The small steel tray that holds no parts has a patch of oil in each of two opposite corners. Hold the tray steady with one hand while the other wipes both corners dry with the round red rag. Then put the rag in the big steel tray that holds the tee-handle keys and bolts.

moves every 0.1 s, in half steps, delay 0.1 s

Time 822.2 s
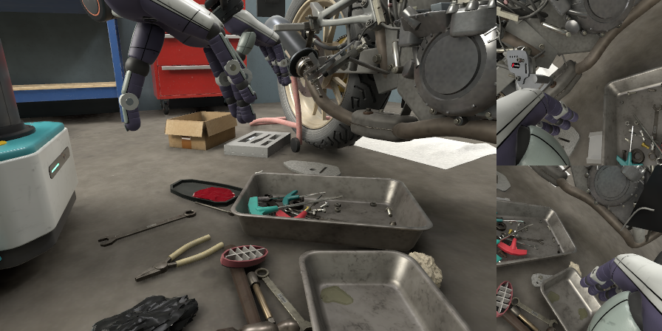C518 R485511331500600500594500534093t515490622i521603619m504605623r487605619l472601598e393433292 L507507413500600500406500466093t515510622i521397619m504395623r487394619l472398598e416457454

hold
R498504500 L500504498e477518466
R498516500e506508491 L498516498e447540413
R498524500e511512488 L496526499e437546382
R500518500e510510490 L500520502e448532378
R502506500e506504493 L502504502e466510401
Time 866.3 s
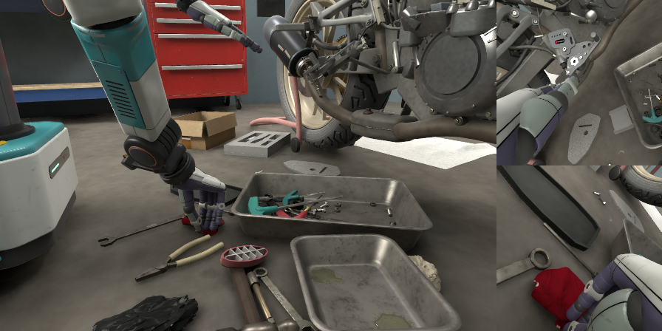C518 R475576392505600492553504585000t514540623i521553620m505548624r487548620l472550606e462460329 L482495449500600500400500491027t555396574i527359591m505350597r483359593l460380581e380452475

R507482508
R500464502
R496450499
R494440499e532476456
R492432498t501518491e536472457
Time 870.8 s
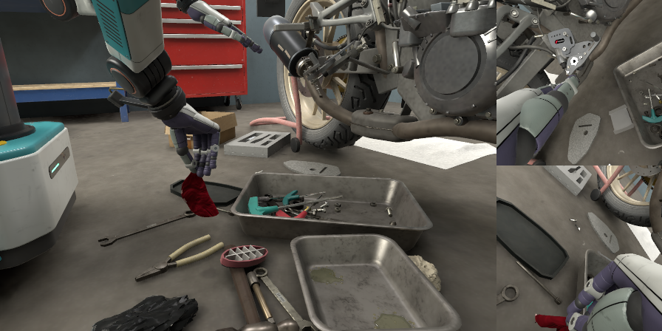C518 R474547392506600494553502585000t517550621i521559622m505548623r487548620l472550606e474449311 L482495449500600500400500491027t555396574i527359591m505350597r483359593l460380581e380452475

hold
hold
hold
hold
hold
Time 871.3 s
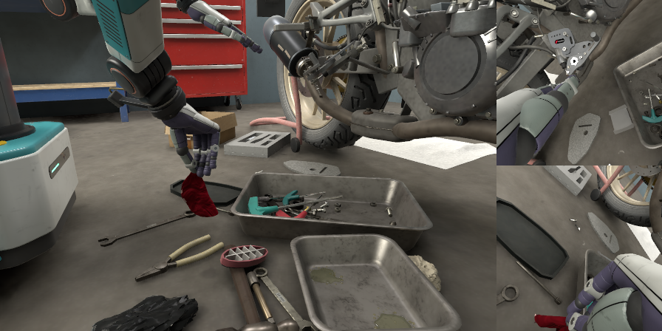C518 R474547392506600494553502585000t517550621i521559622m505548623r487548620l472550606e474449311 L482495449500600500400500491027t555396574i527359591m505350597r483359593l460380581e380452475

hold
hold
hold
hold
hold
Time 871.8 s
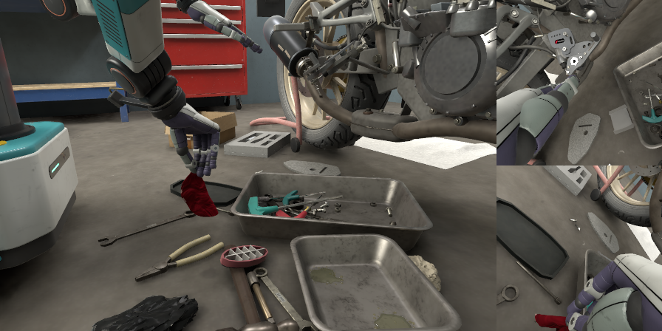C518 R474547392506600494553502585000t517550621i521559622m505548623r487548620l472550606e474449311 L482495449500600500400500491027t555396574i527359591m505350597r483359593l460380581e380452475

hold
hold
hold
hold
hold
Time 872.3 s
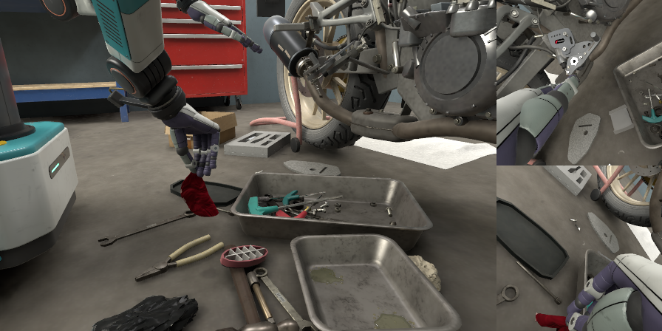C518 R474547392506600494553502585000t517550621i521559622m505548623r487548620l472550606e474449311 L482495449500600500400500491027t555396574i527359591m505350597r483359593l460380581e380452475

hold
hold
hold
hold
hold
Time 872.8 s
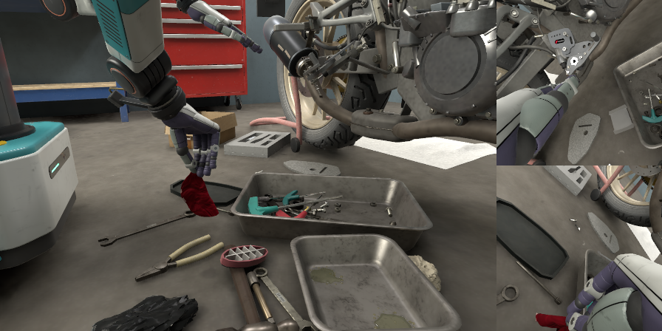C518 R474547392506600494553502585000t517550621i521559622m505548623r487548620l472550606e474449311 L482495449500600500400500491027t555396574i527359591m505350597r483359593l460380581e380452475

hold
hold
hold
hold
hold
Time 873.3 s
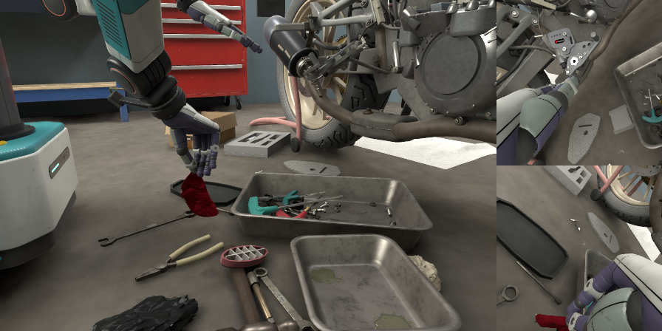C518 R474547392506600494553502585000t517550621i521559622m505548623r487548620l472550606e474449311 L482495449500600500400500491027t555396574i527359591m505350597r483359593l460380581e380452475

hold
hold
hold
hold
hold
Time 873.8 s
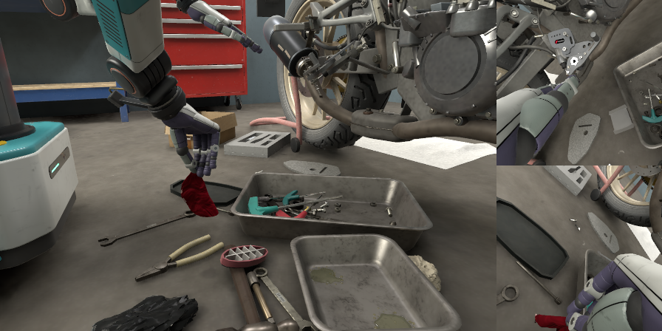C518 R474547392506600494553502585000t517550621i521559622m505548623r487548620l472550606e474449311 L482495449500600500400500491027t555396574i527359591m505350597r483359593l460380581e380452475

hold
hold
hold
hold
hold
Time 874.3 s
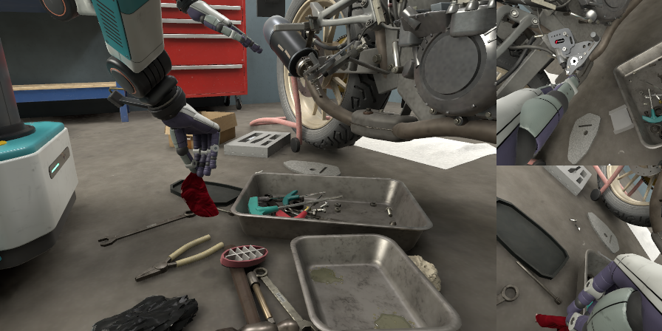C518 R474547392506600494553502585000t517550621i521559622m505548623r487548620l472550606e474449311 L482495449500600500400500491027t555396574i527359591m505350597r483359593l460380581e380452475

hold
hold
R512492480504514501500
R525484458506528501500t500514493
R532482447506532501500i499494498
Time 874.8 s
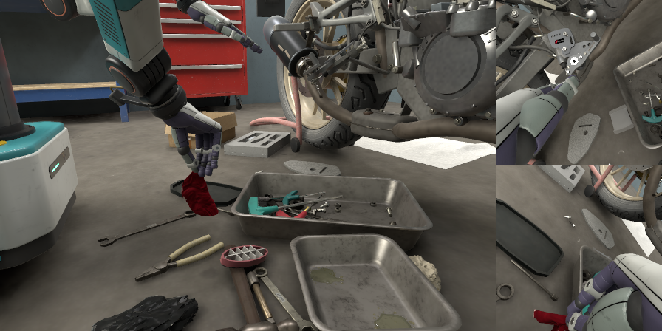C518 R476546389506600495559501580000t517550621i521559622m505548623r487548620l472550606e474449309 L482495449500600500400500491027t555396574i527359591m505350597r483359593l460380581e380452475

R534482446508534502500t500513493e489480457
R534484444508536502500i499494499e490480461
R536486446506536501500e490482463
R538486449506534501500t500512494e491482467
R541488450508534502500e492482470 L501500496
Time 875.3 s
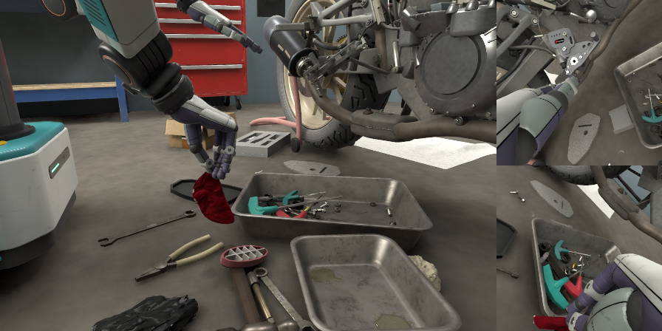C518 R485542375503600500582498557000t517550621i521560622m505548623r487548620l472550606e470443297 L482495449500600500400500491027t555396574i527359591m505350597r483359593l460380581e380452475

R543490450508536502500e493484474 L503514478500506502500
R545492452506536501500e494486480 L504530454501512504500
R547492455506534501500m500495498e497488485 L504542433503516507500
R550494458508534502500e499490487 L507550422503518507500
R552498460508536502500e500492492 L508556416501520506500
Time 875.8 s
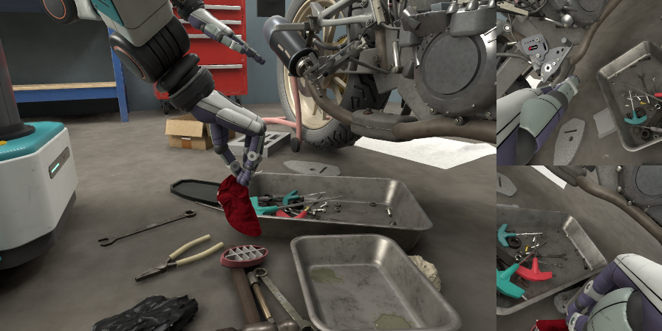C518 R498539362502600506596496526000t517550621i521559622m504547623r487548620l472550606e469439290 L483502437496600502400496500027t555396574i527359591m505350597r482359593l460380581e383455471

R553498462506536501500e503496497 L507558411500522508500
R553500462506534501500e504498499 L507558409502522509500
R555502463506534501500 L507558411503522507500
R555500465506536501500 L507556411501522506500
R555500465508536502500 L507558411500522508500
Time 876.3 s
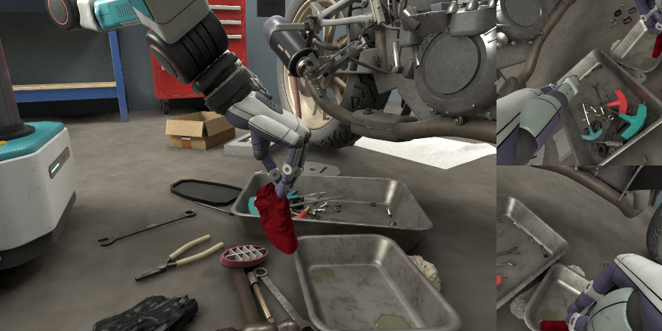C518 R513539352503599512600498492000t517550621i521559622m504546623r487548620l472550606e470437289 L485519413489599505403488521027t555396574i527359591m505350597r482359593l460380581e394462458

R555502465508534502500 L507558411500522508500
R555506465506534501500 L509558412501520506500
R554508467506536501500e513506515 L510560414501520506500
R554510467506536501500e516506520 L512564417502522509500
R554514467506534501500 L516570424502522509500
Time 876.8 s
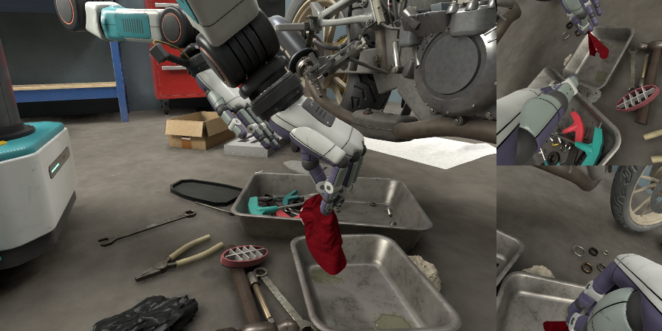C518 R528541342506598517591501459000t517550621i521559622m504546623r487548620l472550606e471438291 L487536389483598510411480540027t555396574i527359591m505350597r482359593l460380581e407465443

R552518468508534502500 L519576430501518506500e579486445
R551522470506530501500 L518578445499510504500e585480457
R551526472504522501500 L521572461e583472456
R546524475502512500500 L519560478e569470455
R535522481 L517544489e552472456
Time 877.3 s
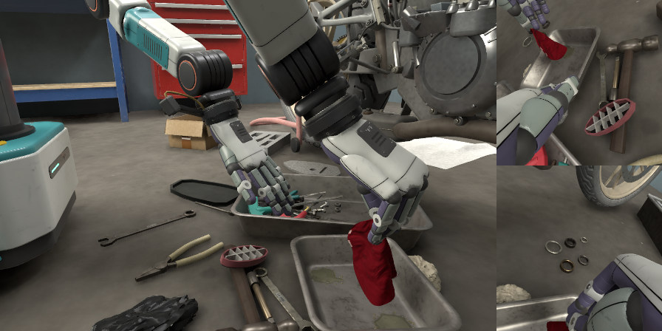C518 R543547334510597521577506436000t517550621i521559622m504546623r487548620l472550606e475442299 L493556373479597513417476550027t555396574i527359591m505350597r482359593l460380581e430460428

R519512490 L509524498e526484473
Le508496493
hold
hold
hold
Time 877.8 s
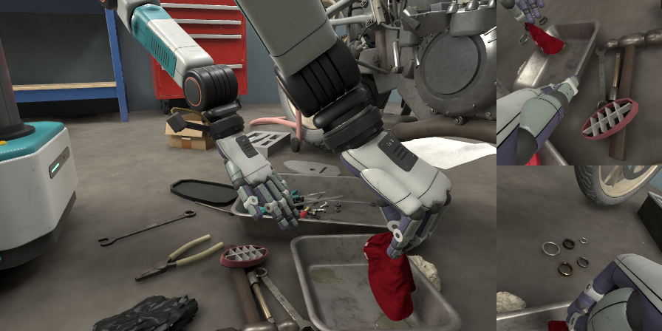C518 R547550332510597521577506436000t517550621i521559622m504546623r487548620l472550606e477443303 L494561372479597512417476550027t555396574i527359591m505350597r482359593l460380581e437456422

hold
hold
hold
hold
hold
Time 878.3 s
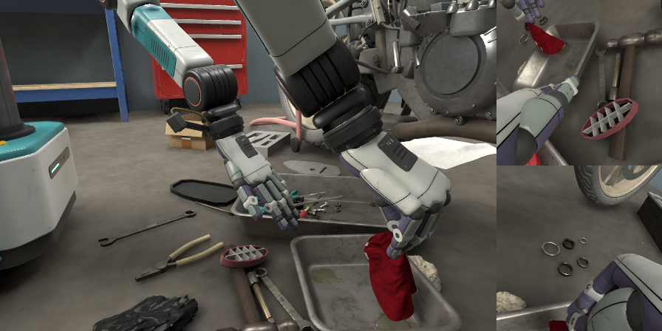C518 R547550332510597520577506436000t517550621i521559622m504546623r487548620l472550606e477443303 L494561372479597512416476550027t555396574i527359591m505350597r482359593l460380581e437456422

hold
hold
hold
hold
hold
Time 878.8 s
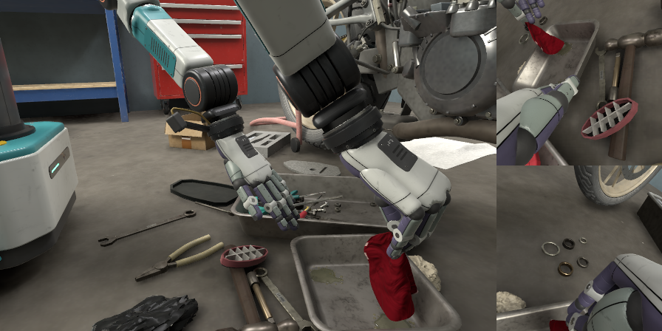C518 R547550332510597520577506436000t517550621i521559622m504546623r487548620l472550606e477443303 L494561372479597512416476550027t555396574i527359591m505350597r482359593l460380581e437457422

hold
hold
hold
hold
hold
